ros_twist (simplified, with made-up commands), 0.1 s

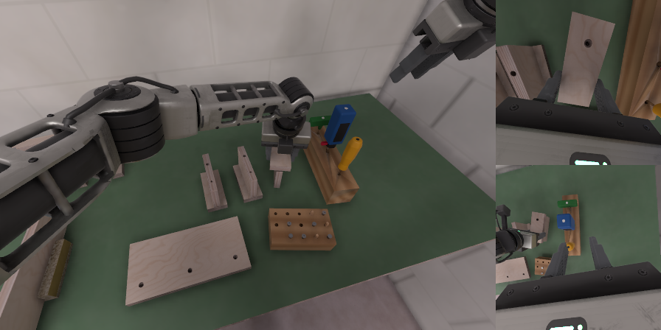R 506 -298 345, 39 11 -92, 30 -95 1, 38. L 516 -87 101, 18 -2 -98, -9 -100 0, 55. Base. Head 0 50. Camera 116 1 536, 64 0 -77, 1 -100 0

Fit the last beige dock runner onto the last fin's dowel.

right_twist: {linear: {x: 0.000, y: 0.000, z: 0.000}, angular: {x: 0.00, y: 0.00, z: 0.00}}
right_gripper: {position: 0.038}
left_twist: {linear: {x: 0.001, y: -0.003, z: -0.022}, angular: {x: 0.00, y: 0.00, z: 0.00}}
left_gripper: {position: 0.045}
cmd_vel: {linear: {x: 0.000, y: 0.000}, angular: {z: 0.00}}
head: {pan: 0.00, tilt: 0.00}
